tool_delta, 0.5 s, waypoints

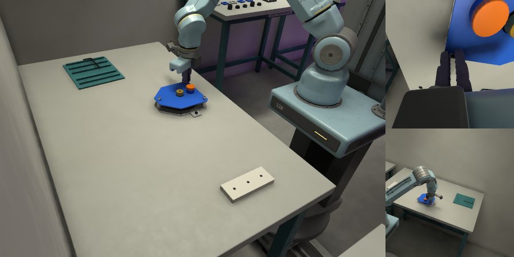R 9 494 897, 0 100 0, -56 0 -83, 8. Base. Camera 543, 4 62 78, 100 -6 0

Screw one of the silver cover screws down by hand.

R504502500501500624492
